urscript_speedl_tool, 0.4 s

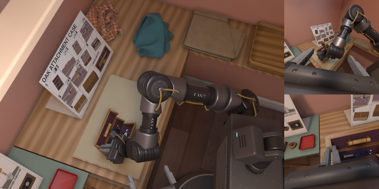R -143 1340 476, -72 65 24, 31 0 95, 7. L 38 1052 287, -29 37 88, 96 8 28, 110. Camera 1461, 1 88 48, 100 -2 0

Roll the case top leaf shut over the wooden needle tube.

speedl(in_tool([-0.006, 0.001, -0.013, 0.00, 0.07, 0.00]), a=5) # right
rq_move(237) # right
speedl(in_tool([0.000, 0.000, 0.000, 0.00, 0.00, 0.00]), a=5) # left
rq_move(0) # left
